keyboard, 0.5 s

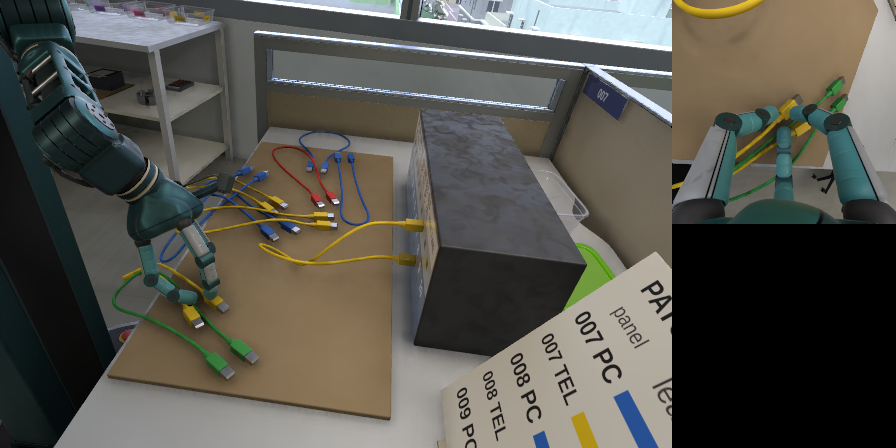R -156 414 422, 45 82 -35, -22 -28 -93, 18, tips 0 -17 153, 15 9 153, -16 9 150. Base. Camera 442, 4 57 82, 100 -7 0

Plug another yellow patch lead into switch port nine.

> w1 x7 thumb 0 6 -2 index -6 -4 -2 middle 2 -2 -2
